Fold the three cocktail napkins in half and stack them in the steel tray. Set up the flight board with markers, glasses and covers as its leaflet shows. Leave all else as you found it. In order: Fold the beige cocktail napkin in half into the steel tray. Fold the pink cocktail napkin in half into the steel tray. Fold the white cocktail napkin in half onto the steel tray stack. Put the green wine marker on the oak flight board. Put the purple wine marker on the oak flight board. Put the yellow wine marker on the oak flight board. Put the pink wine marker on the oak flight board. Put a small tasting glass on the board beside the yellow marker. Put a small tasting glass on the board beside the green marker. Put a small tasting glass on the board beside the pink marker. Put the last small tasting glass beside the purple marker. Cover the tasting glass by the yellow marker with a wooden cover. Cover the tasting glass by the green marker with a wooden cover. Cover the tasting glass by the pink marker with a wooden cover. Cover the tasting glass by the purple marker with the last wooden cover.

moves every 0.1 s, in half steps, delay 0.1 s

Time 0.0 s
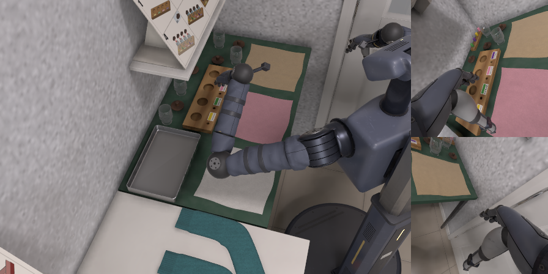C552 R631803577500600500458500591096t515488623i521606624m504606625r487607622l472604602e714790559 L507808541500600500542500409096t515512623i521394624m504394625r487393622l472396602e495804456

hold
L502500500 B501500501
R498500500 L506500499 B503500503
R494500501500498500500 L509500495500502500500 B505500506
R490500501 L511502493 B508500509
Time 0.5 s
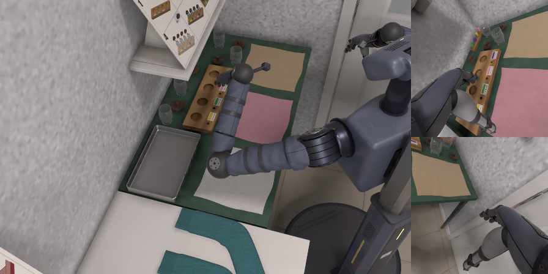C552 R630803578500600500457500590096t515488623i521606624m504606625r487607622l472604602e713790560 L507808541500600500543500409096t515512623i521394624m504394625r487393622l472396602e495804456

R488500501500498500500 L515500492500502500500 B510500512
R488500501500498500500 L519500490500504500500 B512500514
R490500501500498500500 L523500493 B514500516
R492500499500498500500 L527500495500504500500 B515500517
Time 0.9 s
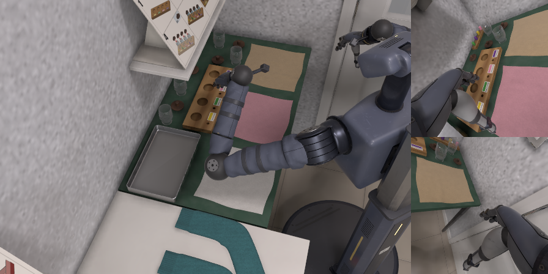C552 R621803582500600500453500588096t515488623i521606624m504606625r487607622l472604602e706791568 L506808539500600500544500410096t515512623i521394624m504394625r487393622l472396602e493805454

R494500499500498500500 L530500497500506500500 B515500518
R496500500 L532500498500506500500 B515500518
L532500500500506500500 B515500517
L532500504500506500500 B514500516
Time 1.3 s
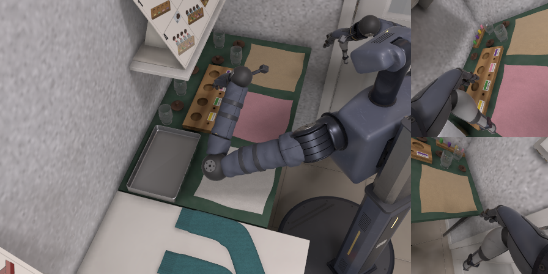C552 R610803587500600500447500585096t515488623i521606624m504606625r487607622l472604602e696791578 L505808538500600500545501411096t515512623i521394624m504394625r487393622l472396602e491805454

R502500500 L530500505500508498500 B512500514
R506500501 L528500505 B511500512
R508500499500502500500 L524498505500506500500 B509500510
R510500499 L519498508 B506500507
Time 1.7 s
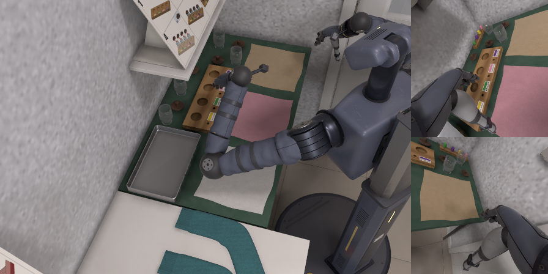C552 R603803591500600500444500583096t515488623i521606624m504606625r487607622l472604602e688791585 L505809539500600500545500410096t515512623i521394624m504394625r487393622l472396602e489807457

R510500501500502500500 L513500510500504500500 B503500504
R512498499500502500500 L509498509500504500500
R512498499500502500500 L507498509
R510498501500502500500 L505500507500502500500
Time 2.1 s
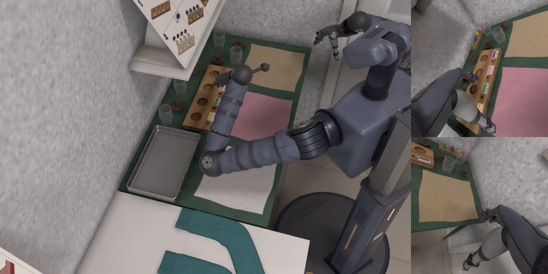C552 R603803592500600500444500583096t515488623i521606624m504606625r487607622l472604602e688791587 L506808541500600500543500410096t515512623i521394624m504394625r487393622l472396602e489807459

hold
R502500500 L502500502
hold
hold
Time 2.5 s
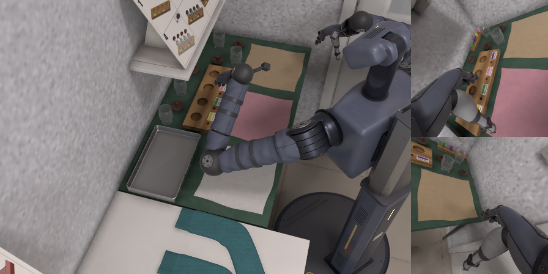C552 R604803592500600500445500584096t515488623i521606624m504606625r487607622l472604602e689790587 L507809542500600500542500409096t515512623i521394624m504394625r487393622l472396602e489807460

hold
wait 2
Re504494496 L500502500e503494494
R500502500e509488493 Le503490488
Re511484491 Le504486484
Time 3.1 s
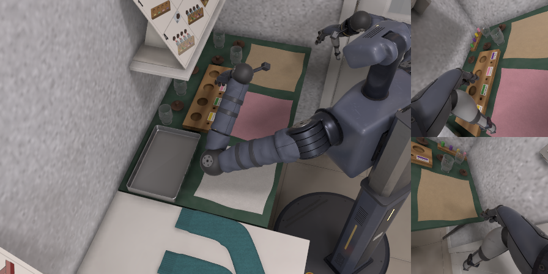C552 R604803592500600500445500584096t515488623i521606624m504606625r487607622l472604602e689790586 L507809542500600500542500409096t515512623i521394624m504394625r487393622l472396602e489807460

Re511484491 Le506486485
Re511480491 Le506482483
Re513476489 Le506478481
Re513474487 Le508476479
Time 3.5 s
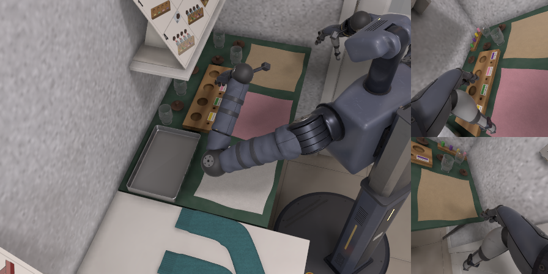C552 R604803592500600500445500584096t515488623i521606624m504606625r487607622l472604602e692786585 L507809542500600500542500409096t515512623i521394624m504394625r487393622l472396602e490803457

Re513472487 Le508474479
Re513472487 Le508474479
Re513472487 Le508474479
Re511470487 Le510472481
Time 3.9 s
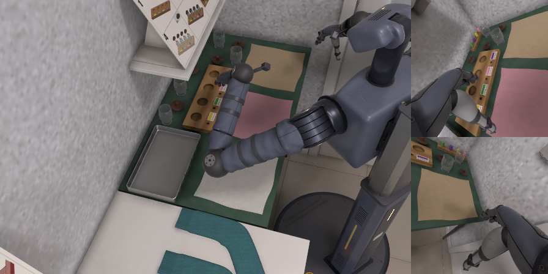C552 R604803592500600500445500583096t515488623i521606624m504606625r487607622l472604602e694780582 L507809542500600500542500409096t515512623i521394624m504394625r487393622l472396602e492798453

Re511468487 Le510470481
Re511468489 Le510470481
Re509470489 Le510470483
Re507472489 Le510472485
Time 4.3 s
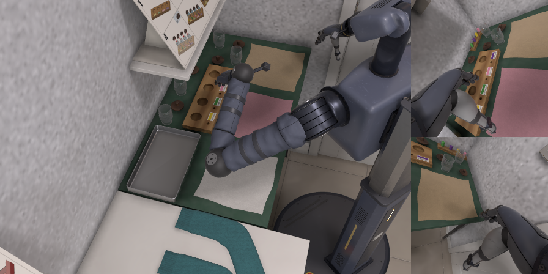C552 R604803592500600500445500584096t515488623i521606624m504606625r487607622l472604602e697774580 L507809542500600500542500409096t515512623i521394624m504394625r487393622l472396602e494792449

Re507476491 Le508474487
R500498500e505480492 Le507478489
Re503482494 L500498500e505482492
Le505486494
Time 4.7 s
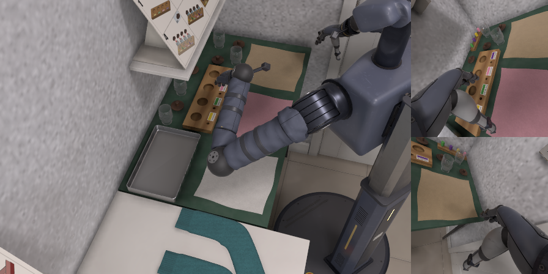C552 R604803592500600500445500584096t515488623i521606624m504606625r487607622l472604602e698768578 L507809542500600500542500409096t515512623i521394624m504394625r487393622l472396602e496786446

L500498500
hold
hold
hold
R493502507500496500500t500503501i500497501m500497500r500497500l500498501 L505500507500496500500t500497501i500503501m500503500r500503500l500502501
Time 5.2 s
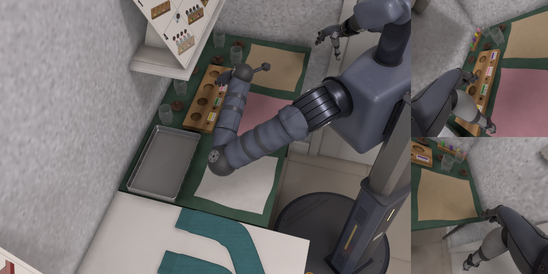C552 R604803592500600500445500584096t515488623i521606624m504606625r487607622l472604602e698766577 L507809542500600500542500409096t515512623i521394624m504394625r487393622l472396602e496784445

R486506515500494500500t500511501i500489501m500488500r500488500l500491504 L514504516500492500500t500489501i500511501m500512500r500512500l500509504
R477512524500490500500t500512501i500489501m500488500r500488500 L523508527502488498500t500488501i500511501m500512500r500512500
R468514531500486500500t500513500i500488500m500488500r500489500 L526512533502484498500t500487500i500512500m500512500r500512500
R459518540500482500500t500511500i500489500m500488500r500488500l501494503 L534516542502478498500t500489500i500511500m500512500r500512500l501506503
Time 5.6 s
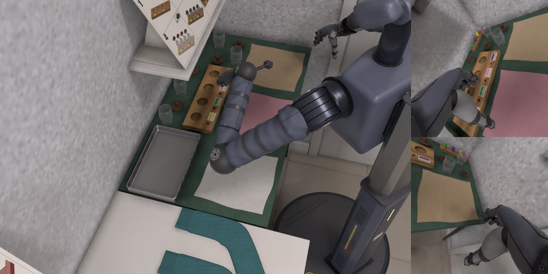C552 R602804595500600500441500581084t515497625i521596626m504597625r488597622l472597606e697767578 L510810545501600501547501412084t515503625i521404626m504403625r488403622l472403606e498787450

R455522545500480500500t500511500i500489500m500488500r500489500l501489503 L541516549502474498500t500489500i500511500m500512500r500511500l501511503
R452526547500480502500t500510500i500495500m500497500r500493500l501491503 L544516553502474498500t500490500i500505500m500503500r500506500l500509503
R452524549502478502500t500503500m500498500r500498500l500494501 L544518553502474498500t500497500m500502500r500502500l500506501
R452524549502478500500t500507500i500496500m500497500r500498500l500498500 L545518551502472498500t500494500i500504500m500503500r500502500l500502500
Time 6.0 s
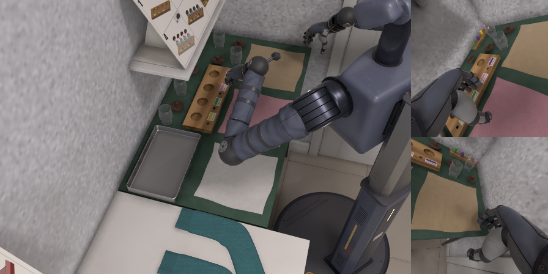C552 R592809604500600499431501572059t515510624i521584626m504584625r488584622l473587609e689771580 L518813555502600503562501421059t515490624i521416626m504416625r488415622l473413609e506795463

R450524549502478500500t501517498i500490499m500493499e456504515 L545518551504472496500t501483498i500510499m500507499
R450526549500480502500t500503500i500498500m500499500 L545518551504474496500t500497500i500502500m500501500
R452524549500480502500t500495500i500502500m500501500 L543518551502474498500t500505500i500498500m500499500
R452524549502478500500 L542518553502474498500
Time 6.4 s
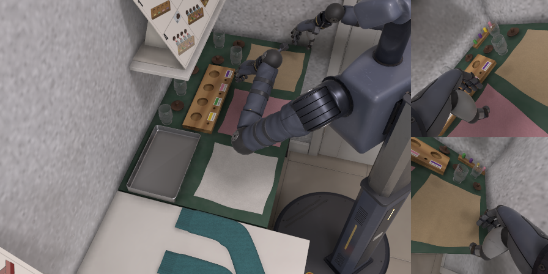C552 R582815615500600499420501560042t516522624i521577625m504580625r488583622l473585609e680772583 L528817566503600505576501435042t516478624i521423625m504420625r488417622l473415609e517799477

R452524549502478500500 L544518553504474498500
R452526547500480502500 L543520551502474498500e552496556
R452528547500480502500 L541522549502474498500e553492552
R455534545502480500500t500499500 L536530542502476498500e551496544
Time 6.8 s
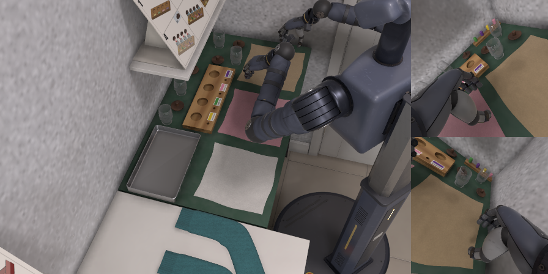C552 R571820625500600499411500546055t515512624i521582625m504583625r488583622l473585609e667773586 L537821578504600508587501451056t515488624i521418625m504417625r488417622l473415609e529800490

R459542540502482500500 L532540536502480498500e547498531
R471544529502488500500 L521542525502484498500e532500520
R480542520502492500500 L513538513502490500500e513496511
R487534513502494500500 L505532507500494500500e499496506
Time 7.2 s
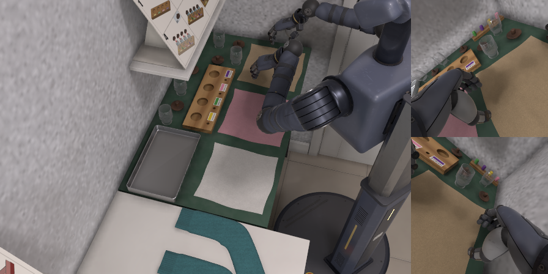C552 R563829634500600499406500535056t515512624i521582625m504583625r488583622l473585609e653774586 L543829586504599509594500466056t515488624i521418625m504417625r488417622l473415609e539799498

R489522509 L504522504500496500500e495494506
R495512506500498500500 L502512502
L500504500
hold
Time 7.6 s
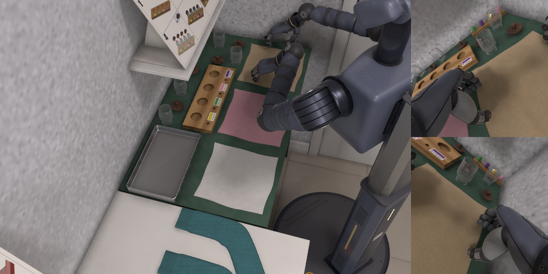C552 R560834636500600500405500531056t515511624i521582625m504583625r488583622l473585609e648775585 L544834587503600509595500469056t515488624i521418625m504417625r488417622l473415609e539798499

hold
hold
hold
R500504500 L500504500
R500510500 L500508500
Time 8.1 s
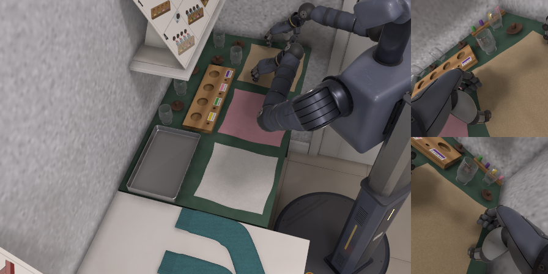C552 R560834636500600500405500531056t515511624i521582625m504583625r488583622l473585609e648775585 L544834587503600509595500469056t515488624i521418625m504417625r488417622l473415609e539798499

R500514498 L502510498
R502516498 L502508498502500498500
R502518498 L502508498
R500518500 L500508500
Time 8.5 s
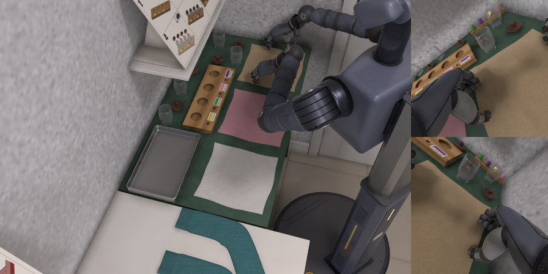C552 R561837636500600500405500531056t515511624i521582625m504583625r488583622l473585609e647776585 L545836587504599510595500469056t515488624i521418625m504417625r488417622l473415609e539799498

R500516500502500500500 L500506500
R500512500 L500504500
R502510498
L500502500
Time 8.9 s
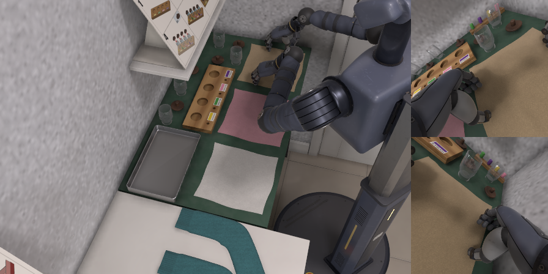C552 R560840636500600501405499531056t515511624i521582625m504582625r488583622l473585609e647777584 L545838587504599510595500469056t515488624i521418625m504417625r488417622l473415609e539799498

R502510500
L500504502
hold
Rm500500501
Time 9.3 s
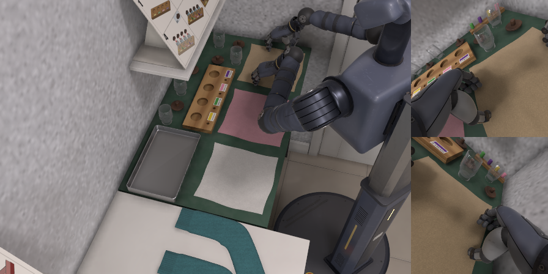C552 R560840636500600501405500532056t515511624i521582625m504582625r488583622l473585609e646777584 L545838587504599510595500469056t515488624i521418625m504417625r488417622l473415609e539799498

R502508500 L500502502
L500504502
Rt500501501
hold
L500502500
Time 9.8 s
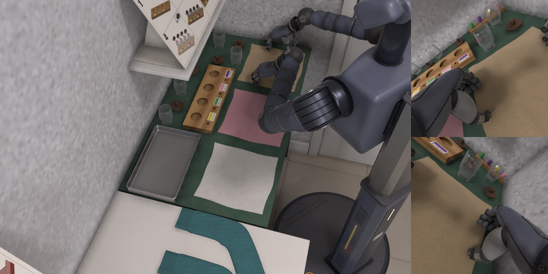C552 R560839636500600501405499531056t515510625i521582625m504582625r488583622l473585609e646777584 L545839587504599510595500469056t515488624i521418625m504417625r488417622l473415609e540799498

Rt500502500m500501500 L500504502
hold
hold
Rm500501500
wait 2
Rt500502499m500501500 L500502500
L500504500
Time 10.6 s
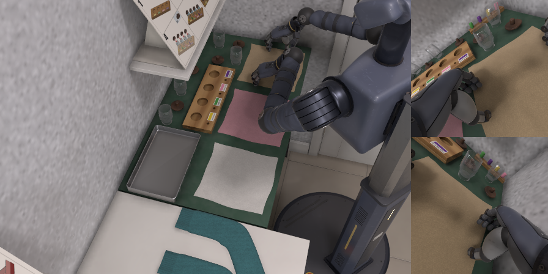C552 R560839636500600501405500531056t515511625i521582625m504582625r488583622l473585609e646777584 L545839587504599510595500469056t515488624i521418625m504417625r488417622l473415609e540799498

hold
L498504502
R502510500
L500506502
hold
Rt501502501
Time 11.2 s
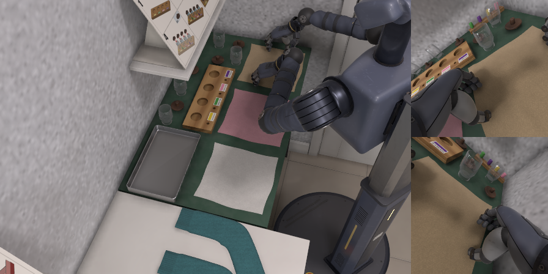C552 R560840636500600501405499531056t515511624i521582625m504583625r488583622l473585609e646777584 L545839587503599511595500469055t515488624i521418625m504418625r488417622l473415609e540799498

Lm500500501
Rm500501501
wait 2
Rt500505500i500495500m500495500r500495500l500495500 Lt500495500i500505500m500505501r500505500l500505500
R502510500 Lm500505500
Ri500495500m500495500r500495500 Lt500495500i500505500m500505500r500505500l500505500
Ri500495500m500495500r500495500l500496500 Lt500496500i500505500m500505500r500505500l500505500
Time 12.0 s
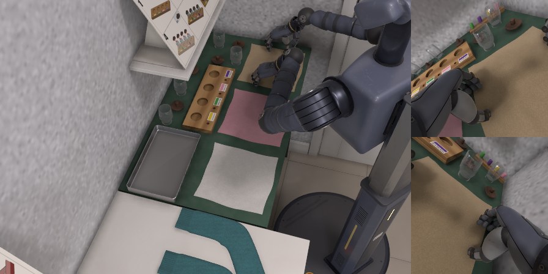C552 R560839636500600501405500531054t515511625i521579625m504581625r488579622l473581609e646777584 L545839587503599511595501469050t515486624i521421625m504419625r488421622l473419609e540799498

Rt500500499i500495500m500495500r500495500l500495500 Lt500496500i500505500m500505500r500505500l500505500
Ri500495500m500495500r500495500 Lt500496500i500505500r500505500l500505500
Ri500495500m500499500r500495500l500495500 Lt500496500i500505500m500505500r500505500l500505500
Ri500495500r500495500l500495500 Lt500496500i500505500m500505500r500505500l500505500
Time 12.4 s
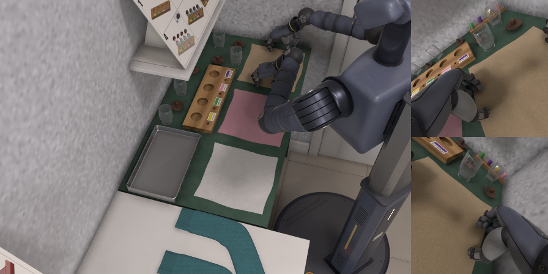C552 R560840636499600501405499531050t515511624i521573625m504580626r488573622l473576609e646777584 L544839587503599511595501469042t515481624i521427625m504420625r488426622l473425609e540799498

Rt500501501i500494500r500495500 Lt499496500i500505500m500505500r500505500l500505500
Rr500495500l500495500 Lt499496500i500505500m500501500r500505500l500505500
R506512499t500509500i500495499m500498500r500500499l500499500 Lt500496500i500505500r500505500l500505500
Rt501523497i500489497m500494499r500501500 Lt500496500i500505500r500505500l500505500
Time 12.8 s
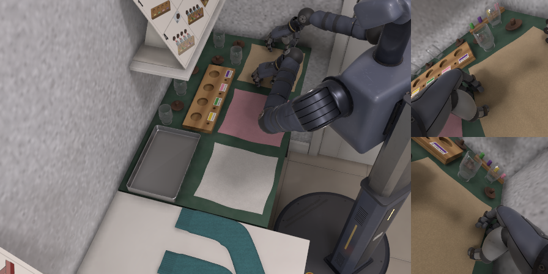C552 R560839636499600501405498531049t515511624i521571626m504579626r488567622l473570609e646777584 L544839587503599511595501469035t515477624i521433625m504420626r488432622l473431609e540799498

Rt503536492i499482495m500490498 Lt500496500i500505500m500501500r500505500l500505500
R502510500t504538489i499482494m500488497r500499500l500499500 Lt500496500i500505500m500501500r500505500l500505500
Rt503528490i500486495m500487497r500495500l500496500 Lt500495500i500506500m500501500r500505500l500505500
Rt501513495i500490497m500488498r500493500l500493500 Lt500496500i500506500r500505500l500505500
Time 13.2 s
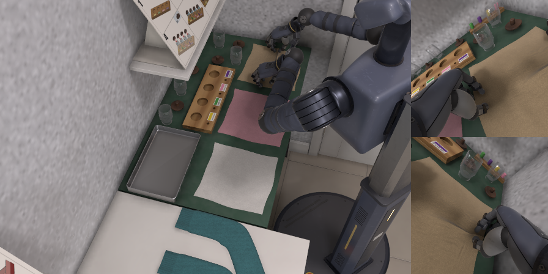C552 R560840636499600501405499531007t517541619i520555622m504573624r488568622l473570609e647777584 L545839587503599511595501469028t515472624i521439626m504419625r488439622l472437609e540799498

R504506500i500489497m500491499r500493500l500493500 Lt500496500i500506500r500505500l500505500
R504506500t501510497i499487497m500493500r500494500l500494500 Lt500496500i500506500r500505500l500505500
R504508500t502511496i499485496m501494500r500494500l500495500 Lt500495500i500506500r500505500l500505500
R504510500t502513495i499484495m501495500r500495500l500495500 Lt500495500i500506499r500505500l500506500
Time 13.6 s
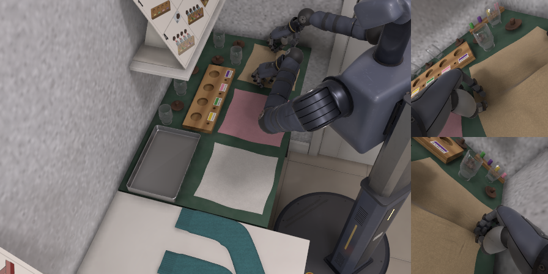C552 R560840636499600501405499531000t516547618i521554623m504561622r488560622l473562609e646777584 L545839587503599511595501469020t515467624i521446626m504419625r488445622l472443609e540799498

Rt503514493i499483493m500495499r500495500l500494500 Lt500495500i500506498r500506500l500506500
Rt503516492i499482492m500495499r500495500l500494500 L502508500t500495500r500505500
R504512498t503516492i498481492r500496500 Lt500495499m500500501
R500502502500500500500t500491506i500503501m500501503r500495500l500495500 L500500502500500500500t500493499
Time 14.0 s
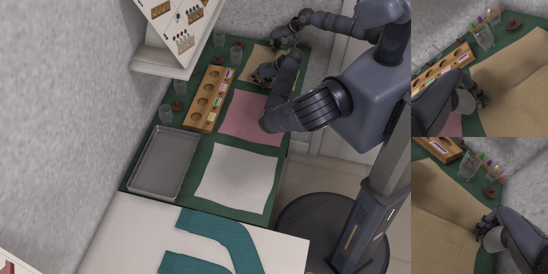C552 R560840636499600501405499531000t515548618i521553624m504555622r488554622l472556609e646777584 L545839587503599511595501469012t515463625i521453624m504419625r488451622l472450609e540799498

R501502506t501492506m500501503r500495500l500495500 Lt500492499
Rt501494505m500500503r500495500
Rt501500502m500497501 L500502500t501492499
Rt500502501m500496500 Lt501492499m500501500r500498500l500499500
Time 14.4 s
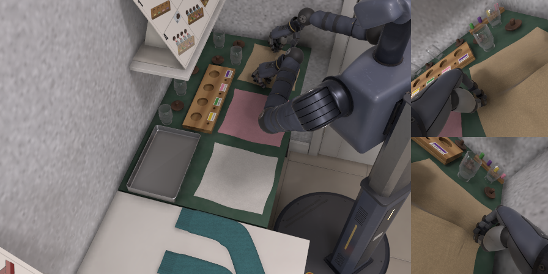C552 R560840636498600501405498531000t515542623i521555625m504555625r487548622l472550609e646777584 L545839587503599511595501469011t514462626i521453625m504419626r488453622l472451609e540799498

Rt500503501m500495500 Lt501495498r500490500l499495500
R502502502t500503500m500495500 L500502502498500500500t501506500i501490503m500499500r500483501l498487502
R502502502t500504500m500495500 L500500500496500500500t501520500i501472503m500494499r499472502l498474503e489490507
R502500500t501512495i500493497m500496497r500501500 L500496500496502502500t501532499i501463501m500492500r500467500l500468500e485486510
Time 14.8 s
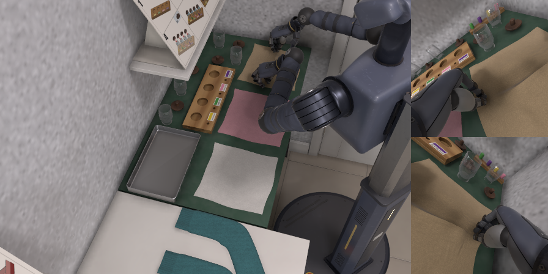C552 R560839636499600501405498531000t515544625i521556626m504551626r488547622l472549609e646777584 L545839587503599510595501469011t514462626i521451625m504419626r488444622l471446610e540799498

R502496500t502525488i499486494m500493495 L498494500494502503500t500530498i499468498l502475498e487488511
R502492500t504537480i498478491m501489493 L500492498492502503500t500519498l501485497
R502488500t504534482i498479492m501489495 L500490498492502503500r500495499l502493498
R502488500r500499500 L500492498494502503500l501495498e495488511
